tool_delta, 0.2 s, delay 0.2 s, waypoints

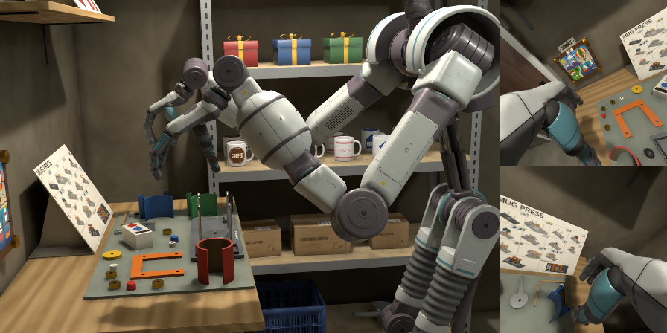R -304 335 1991, -4 100 1, -92 -4 39, 60, tips 22 16 153, 34 94 155, 9 98 155. L -164 315 1425, 0 100 -1, 96 0 27, 119, tips 21 14 152, 30 -130 154, 6 -130 154. Base. Camera 623, -1 22 98, 100 3 0

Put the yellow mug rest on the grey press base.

R504520529497497534473t500516500i500487500m500488500 L500500500500500501500 B500500500
